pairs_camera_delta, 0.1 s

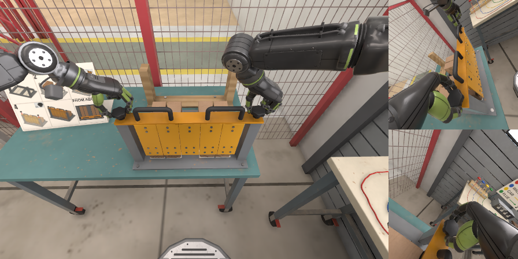R 206 -64 550, 1 64 77, 100 -6 4, 39, tips 15 21 124, 24 75 126, 7 76 126, -10 43 56, -22 42 51. L -244 -57 546, 0 63 78, -89 35 -28, 39, tips 16 -21 124, 24 -75 125, 6 -75 125, -10 -43 56, -22 -42 51. Base. Head 0 50. Camera 683, 0 -64 -77

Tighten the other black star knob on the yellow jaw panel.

R: position x=+0 y=+0 z=-1 rotation rx=+0.0 ry=-3.5 rz=-4.3 grip=+5 thumb thumb_x=+0 thumb_y=-4 thumb_z=+0 index index_x=+0 index_y=+3 index_z=+0 middle middle_x=+0 middle_y=+3 middle_z=+0 ring ring_x=+0 ring_y=-1 ring_z=+0 little little_x=+1 little_y=-1 little_z=+1 | L: position x=+0 y=+1 z=+0 rotation rx=+0.0 ry=-3.5 rz=-4.3 grip=+5 thumb thumb_x=+0 thumb_y=+4 thumb_z=+0 index index_x=-1 index_y=-3 index_z=+0 middle middle_x=+0 middle_y=-3 middle_z=+0 ring ring_x=+0 ring_y=+1 ring_z=+0 little little_x=+0 little_y=+0 little_z=+0
